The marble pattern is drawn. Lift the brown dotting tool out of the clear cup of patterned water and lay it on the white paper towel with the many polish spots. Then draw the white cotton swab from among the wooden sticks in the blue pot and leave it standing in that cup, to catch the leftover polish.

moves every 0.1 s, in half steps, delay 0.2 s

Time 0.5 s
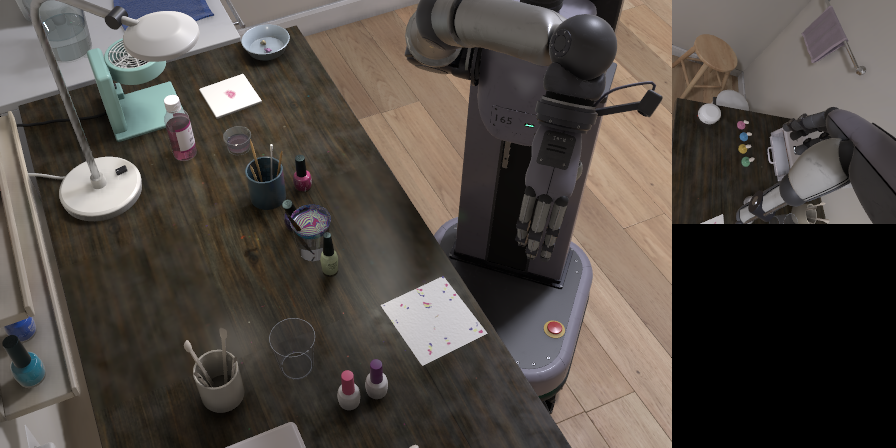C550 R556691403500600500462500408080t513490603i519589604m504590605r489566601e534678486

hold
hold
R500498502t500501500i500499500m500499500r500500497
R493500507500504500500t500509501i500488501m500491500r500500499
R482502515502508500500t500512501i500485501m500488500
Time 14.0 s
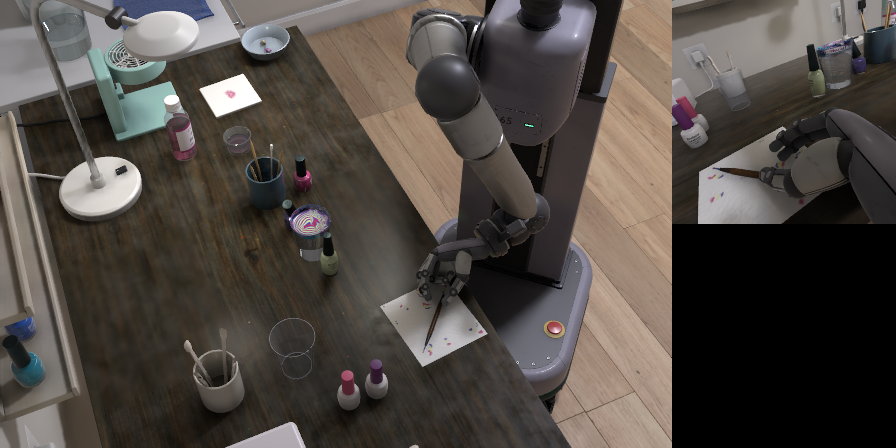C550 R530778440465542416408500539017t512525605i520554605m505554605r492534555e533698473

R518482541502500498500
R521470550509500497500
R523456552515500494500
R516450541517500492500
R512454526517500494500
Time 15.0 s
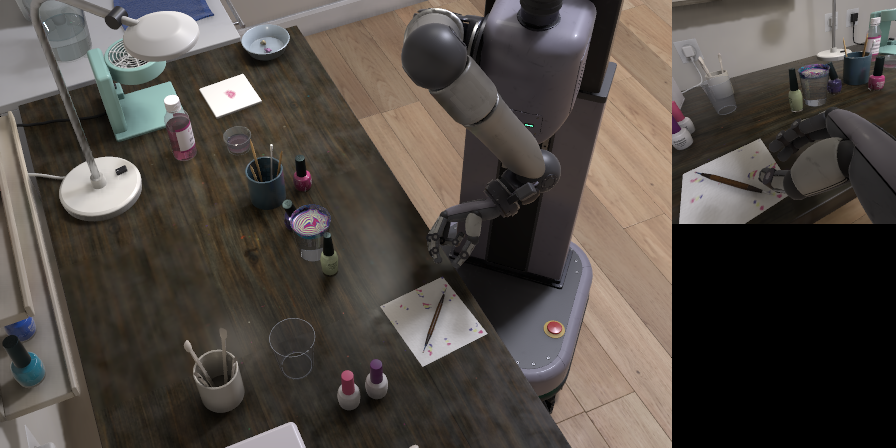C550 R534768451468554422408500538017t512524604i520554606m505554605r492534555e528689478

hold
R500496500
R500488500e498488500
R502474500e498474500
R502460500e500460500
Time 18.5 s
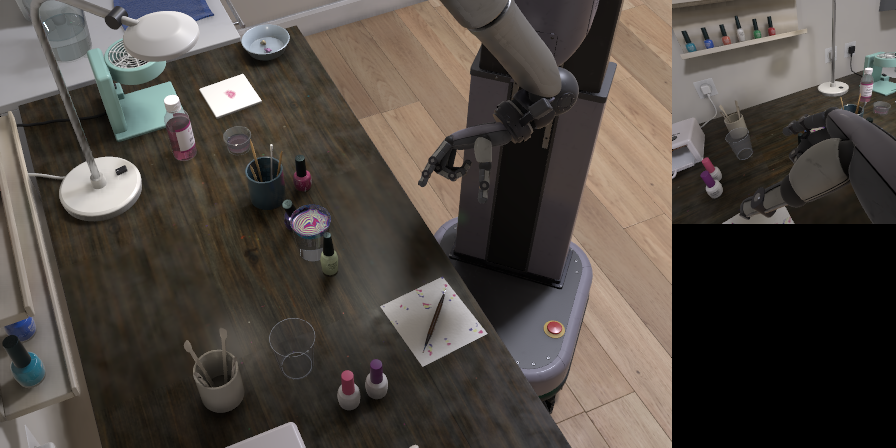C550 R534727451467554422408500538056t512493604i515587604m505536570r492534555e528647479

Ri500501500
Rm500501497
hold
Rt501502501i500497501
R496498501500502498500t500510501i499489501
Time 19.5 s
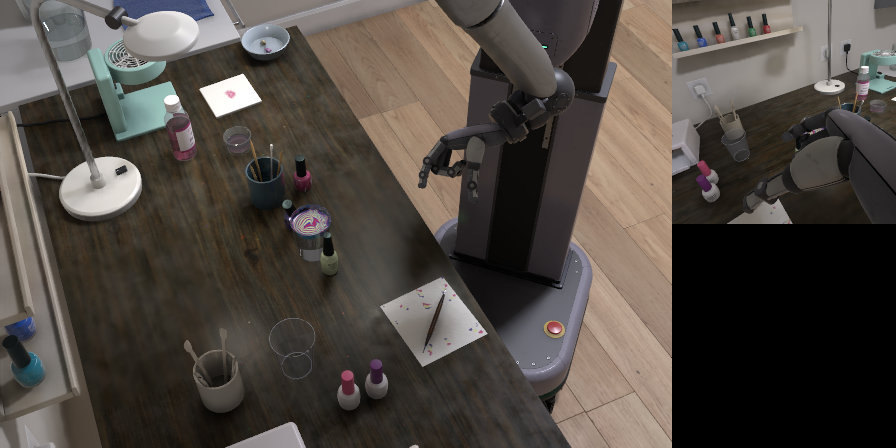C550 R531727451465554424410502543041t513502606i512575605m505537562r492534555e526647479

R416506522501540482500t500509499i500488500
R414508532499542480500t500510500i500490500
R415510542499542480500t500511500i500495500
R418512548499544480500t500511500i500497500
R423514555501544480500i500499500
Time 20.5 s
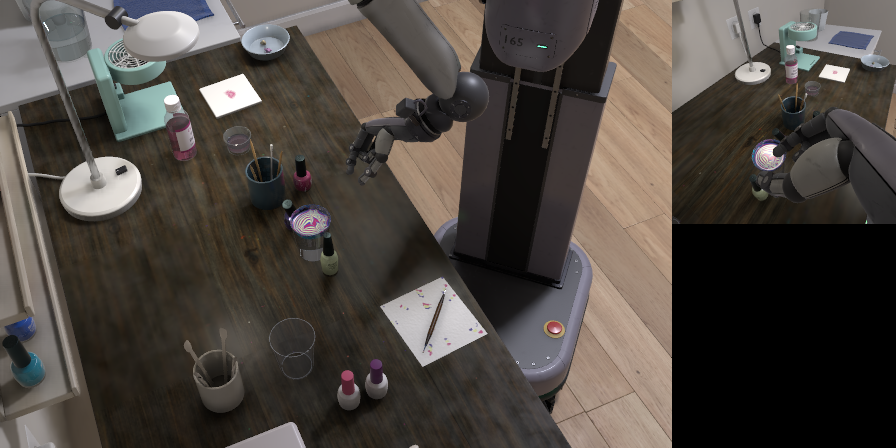C550 R498732467445567450450522584012t512520605i513553605m505536562r492534555e496646495

R443518572499542482500t500502500m500501500
R444520575501542482500m500500501
R446522577499542480500e441528596
R448522577501544480500e444534601
R450524579501544480500
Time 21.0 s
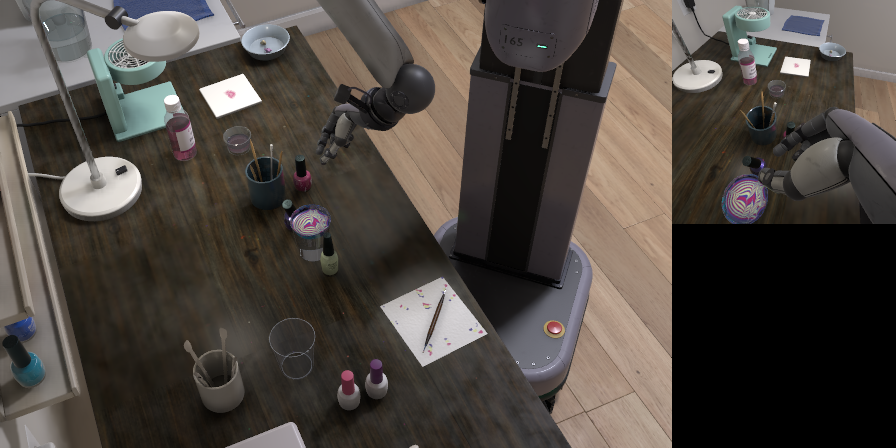C550 R485736482443575467480527594009t513524604i513554605m505537563r491534555e482648511

R450526579501542482500
R452528578501542482500
R454532574501540482500
R458536566501538482500
R461538559501536482500
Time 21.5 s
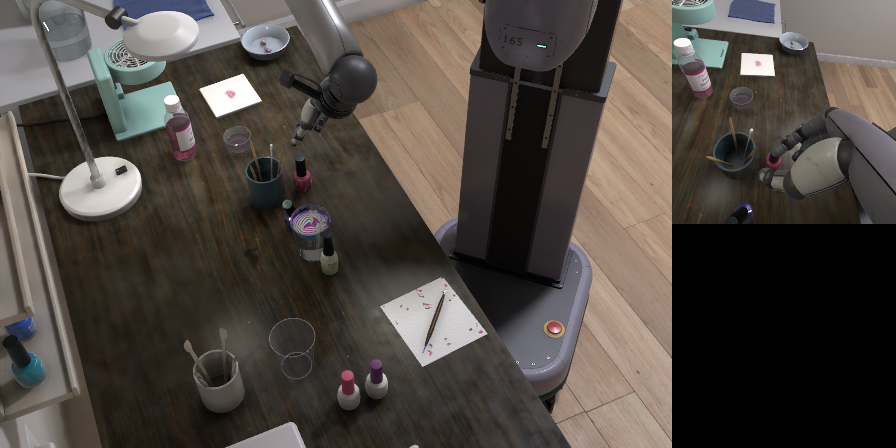C550 R474742499446583484513527595009t513524604i513554605m505537563r491534555e473656533

R469532544500530486500
R477526531500522490500
R487514516
R493506507500506498500
hold
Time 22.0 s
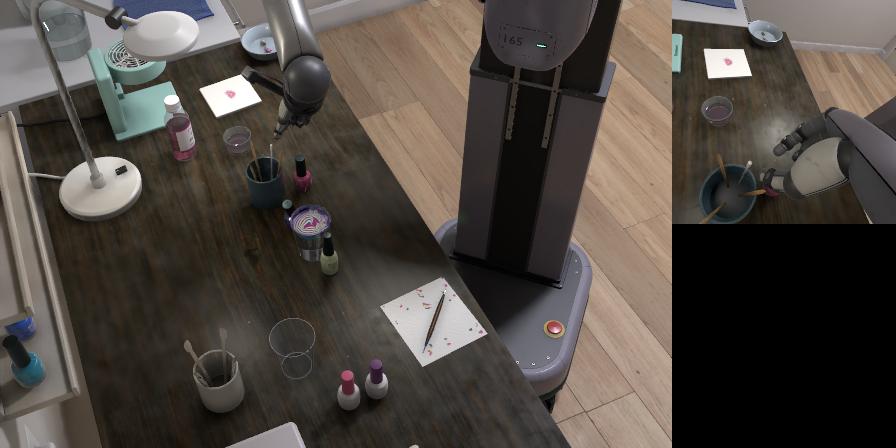C550 R468749510453588494536525590009t513524604i513554605m505537563r491534555e470663547

hold
hold
hold
hold
R503498496
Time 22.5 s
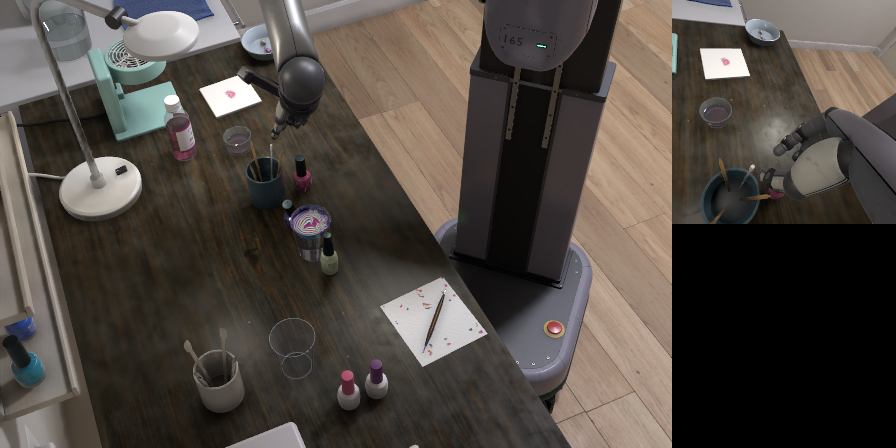C550 R467750510454589495538524589009t513524604i513554605m505537563r491534555e470664548

hold
hold
hold
R500504500
R496512499
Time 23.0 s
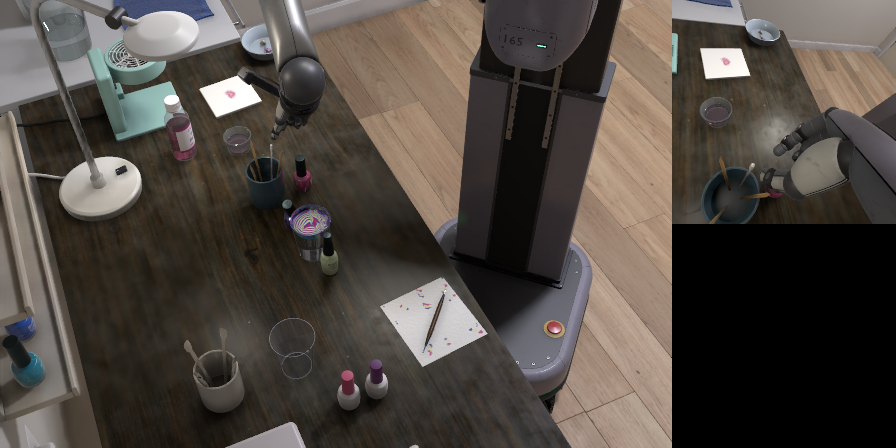C550 R467750510454589495538524589009t513524604i513554605m505537563r491534555e470664548

R490524499
R484534498
R484536498
R484534498
R488526498
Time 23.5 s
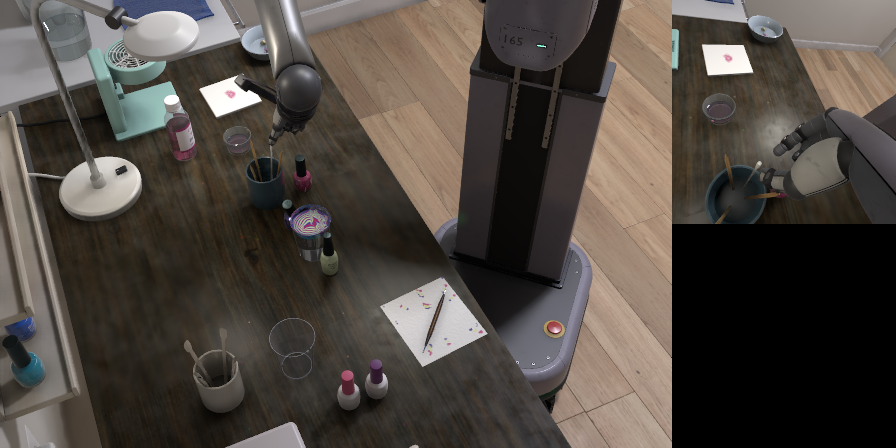C550 R465754510454589496538524589009t513524604i513554605m505537563r491534555e469666547

R492516499
hold
hold
hold
R502500500t500504500i500497500
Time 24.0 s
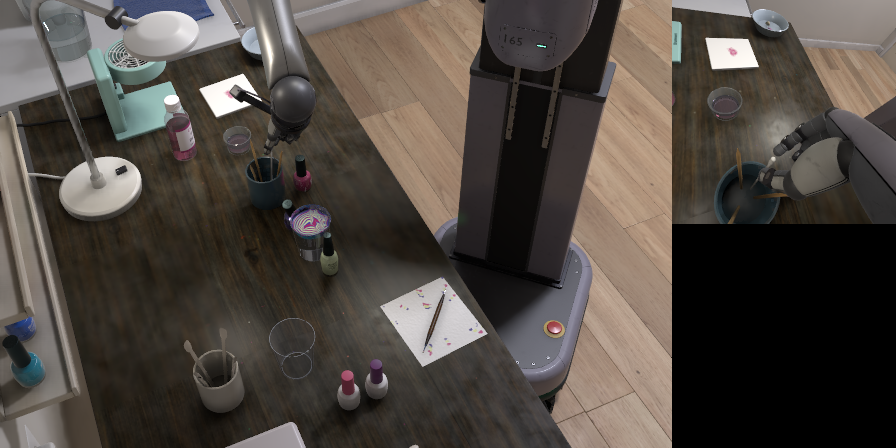C550 R463758510454589496538524589009t513524604i513554605m505537563r491534555e468669545

Rt500505500i500496500
Rt500505500
Rt500505500i500496500
Rt500501500i500499500
Rt500504499i500496499m500500498r500500499
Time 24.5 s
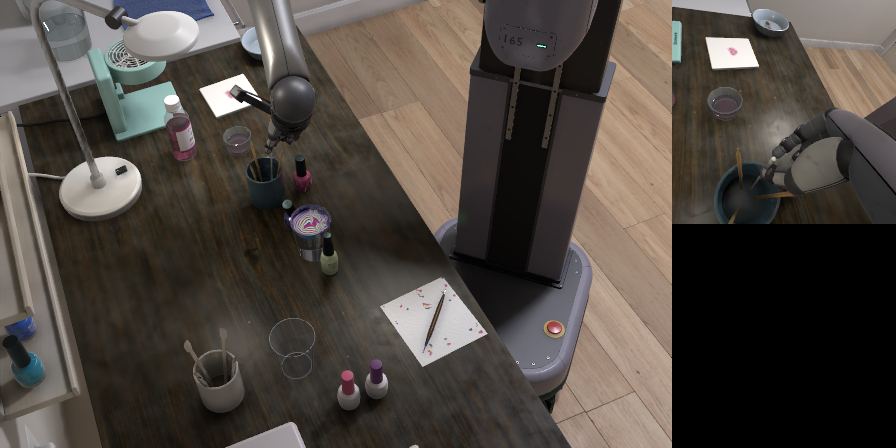C550 R463758510454589495538524589002t513528605i513550605m505537563r491534555e468669545

Rt500501500i500499500m500500499r501500500
Rt500504499i500497499m500500498r500500499
Rm500500498r500500498
R502492500i500497499m500500497
R502482500r500500498e502498512
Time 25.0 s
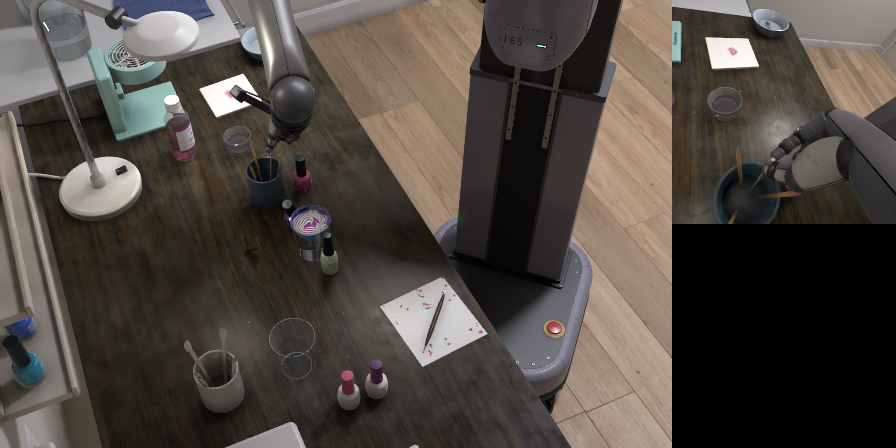C550 R463758510454589495538524589000t513532604i513548605m505537561r492534555e468669545

R503462505m500500498r500501498
R507442507e515456518
R510420514e533412509
R511406518r500500499e554374494
R509414518e566366480
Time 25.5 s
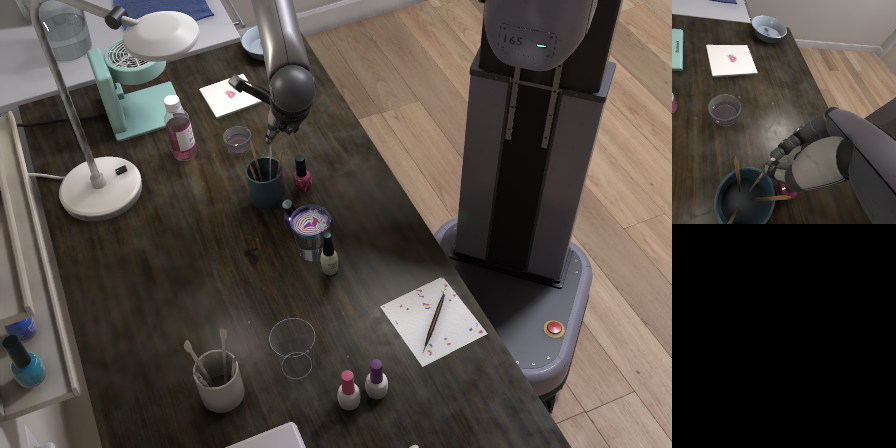C550 R463752510454589495538524589000t513532604i514547605m505537558r491535552e469666548

R508434515e565384469
R505462509e547426473
hold
hold
hold
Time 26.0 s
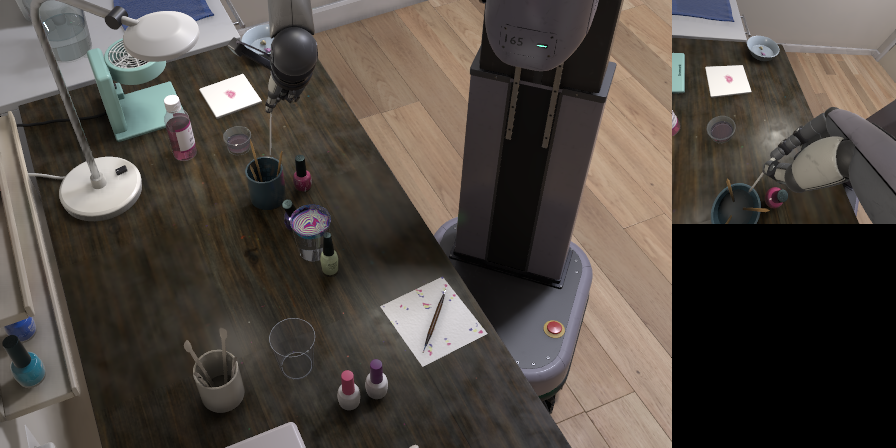C550 R465738513454588495538524589000t513532604i514547605m505537558r491535551e481643544

hold
hold
R500494486502498502500e505492481
R501492470502494502500e510486461
R507486438502488502500e509486441
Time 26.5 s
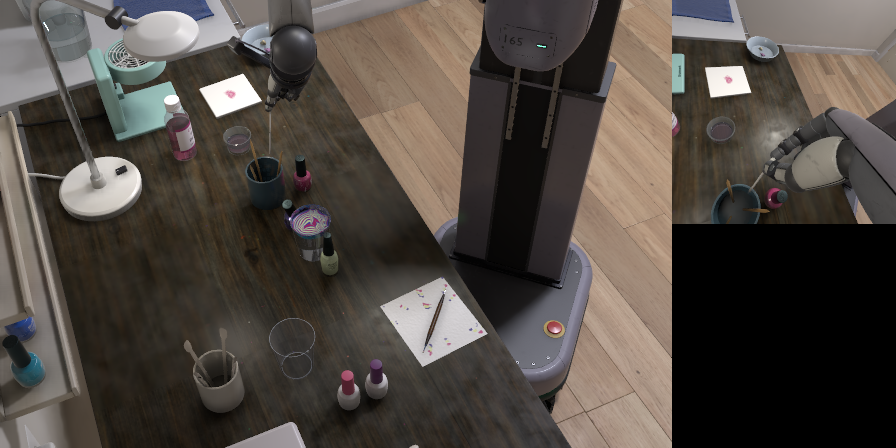C550 R464738513454589495538524589000t513532604i514547605m505537558r491535551e482642544

R519480412504482503500
R540472397504478501500
R558470394506476503500
R576474398506474503500
R583484405506474503500
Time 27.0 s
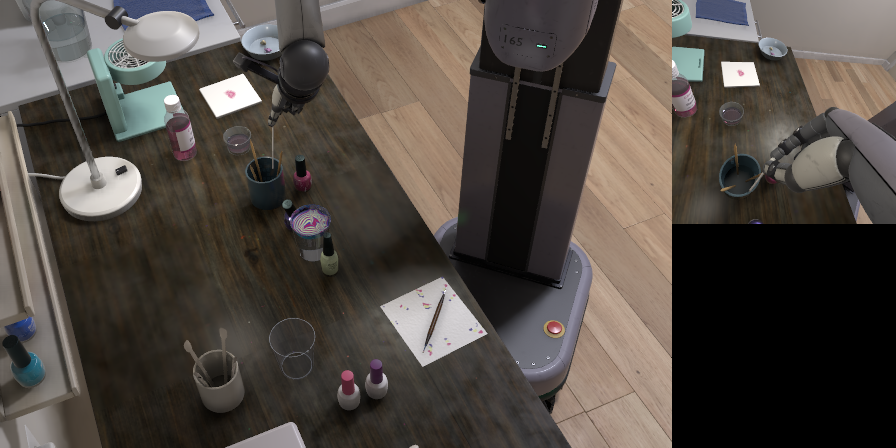C550 R468734499453588493528522593000t513532604i514547605m505537558r491535551e483640532

R579508419504476501500
R565534433504480501500
R541560454
R521578469500492500500
R509592481
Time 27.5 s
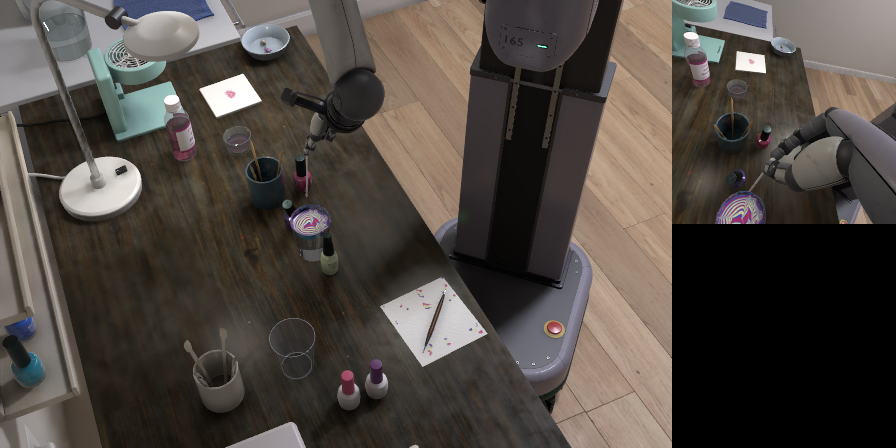C550 R482735482453587489512519597000t513532604i514547605m505537558r491535551e489639513

R502596488
R501586494
R501570496
R500546498
R502528500
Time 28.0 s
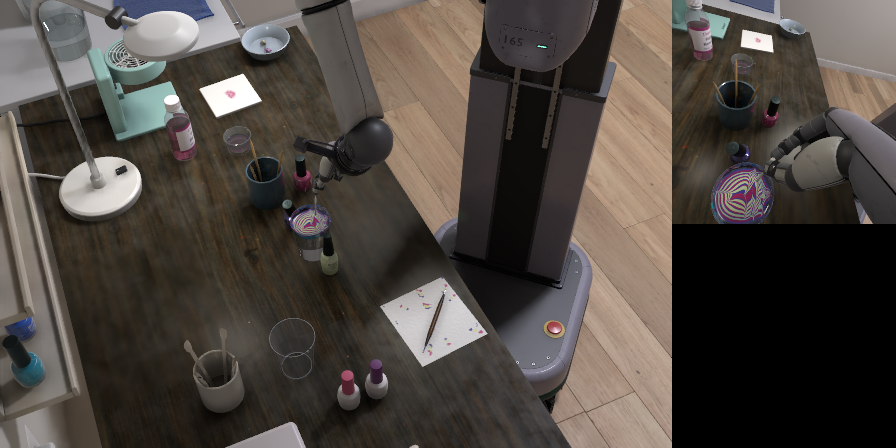C550 R483753478453588488510519598000t513532604i514547605m505537558r491535551e489650499

R502512500
hold
hold
hold
hold
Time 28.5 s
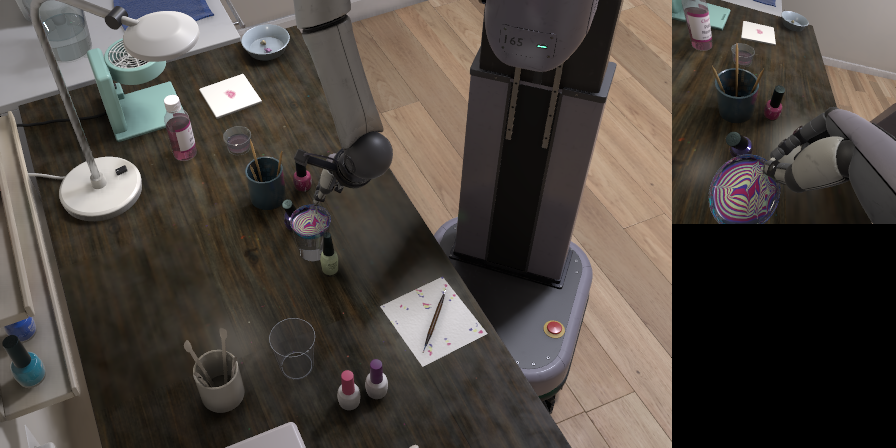C550 R483758478453588487510519598000t513532604i514547605m505537558r491535551e489654495

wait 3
R504498503t500501500i500499500
Rt501500500i500499500
Rt500498500i500501500
R502498500t500497500i500503500
Rt500496500i500505500
Rt500495500m500500501r500500501
Ri499504500m500500502r500499503
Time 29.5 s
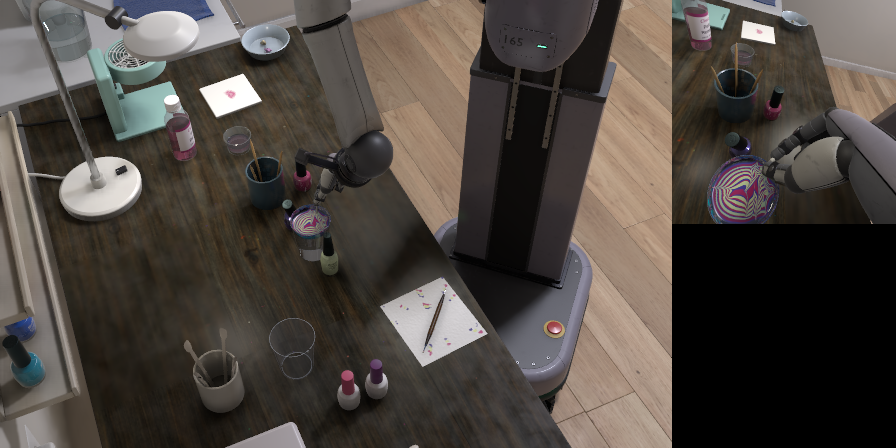C550 R483758478453588487510519598000t513530604i514548605m505537558r491535551e489654495

Rt500497500
Rm500500502r500500503
Rm500500502r500500502
Ri500501500
R504496501m500500502
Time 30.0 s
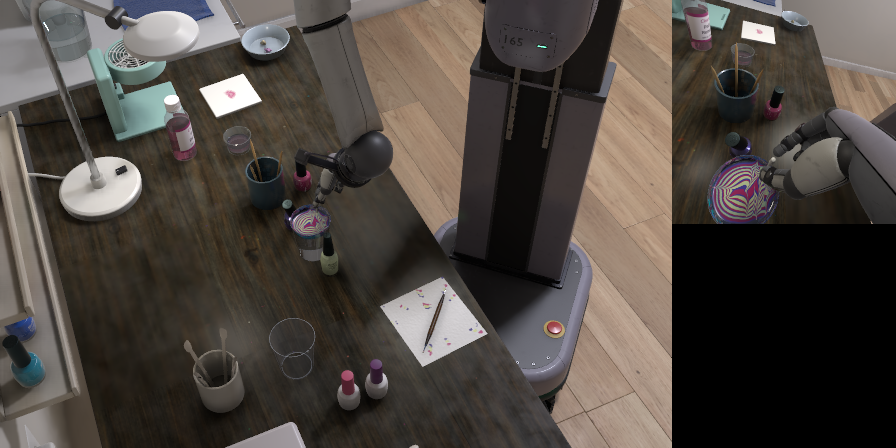C550 R483758478453588487510519598007t513525604i513553605m505537560r491534554e489654495

R506490501t500491500i500509500
R510480501
R516462504t500492500
R523438506
R525418508
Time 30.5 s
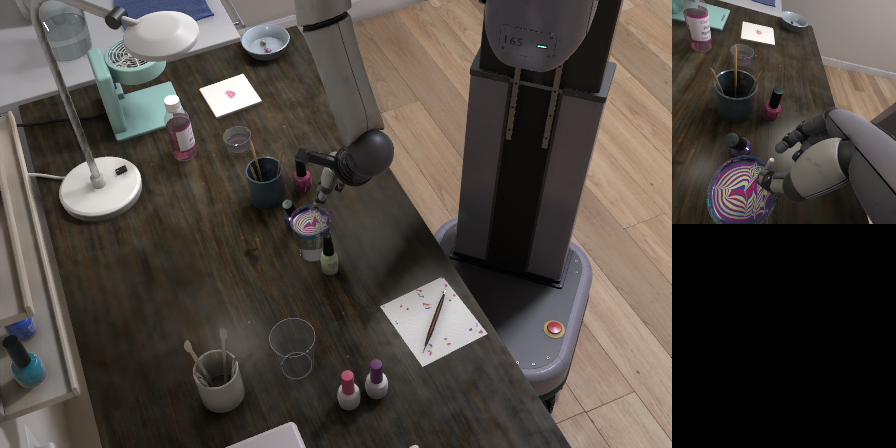C550 R484757478453588487510519598017t513519604i513560605m506537562r491534555e489653496

R523404506
R519410507
R514428504
R508452503
hold
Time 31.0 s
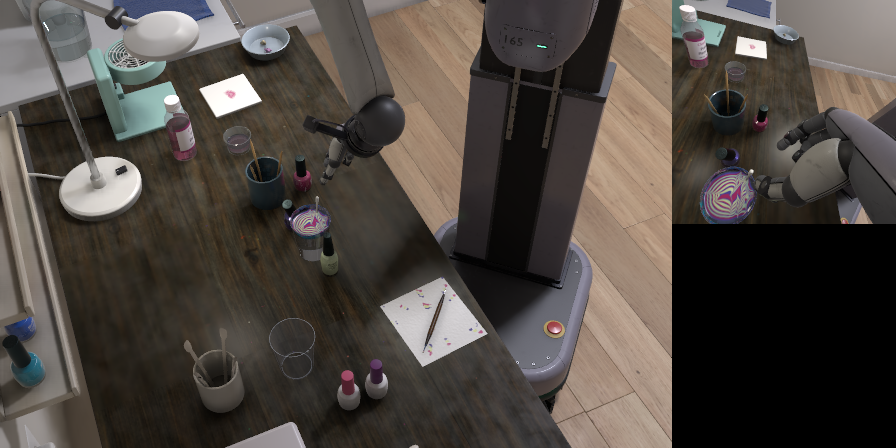C550 R488742479453587487510520598021t513516604i513563605m506537562r491534555e491643504

hold
hold
hold
hold
hold
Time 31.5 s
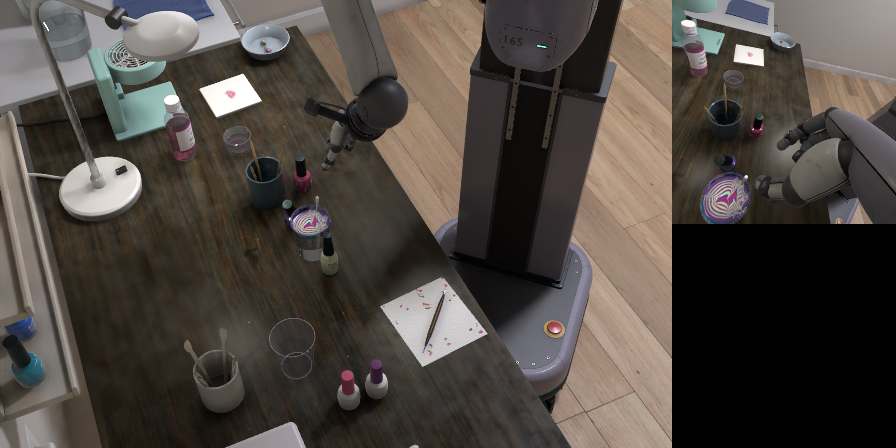C550 R488736479453588487510519598022t513515604i513563605m506537562r491534555e491640507

hold
hold
hold
hold
hold
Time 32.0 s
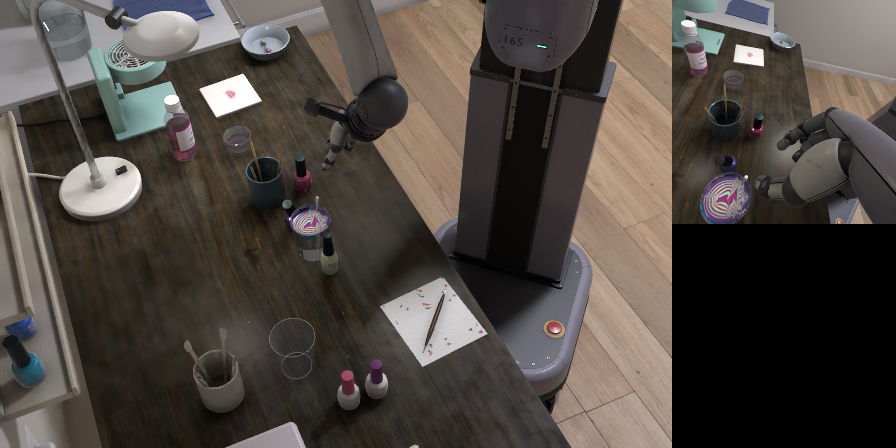C550 R488736479453588487510519598022t513515604i513563605m506537562r491534555e491640507

hold
hold
hold
hold
hold
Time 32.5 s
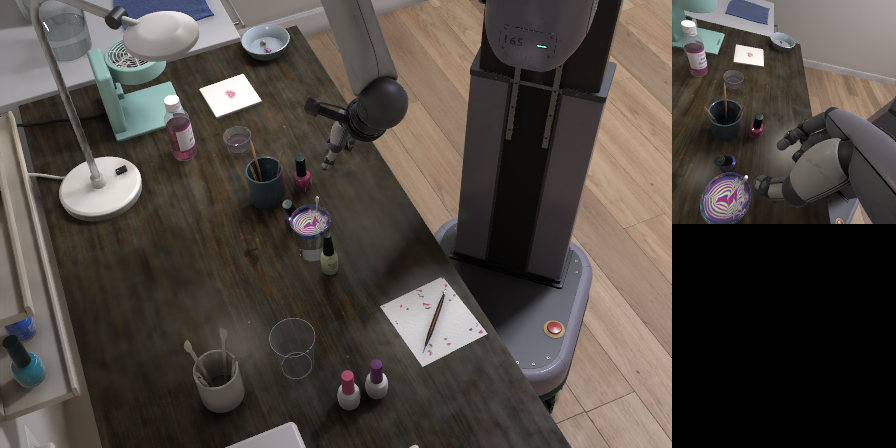C550 R488736479453588487510519598022t513515604i513563605m506537562r491534555e491640507

done
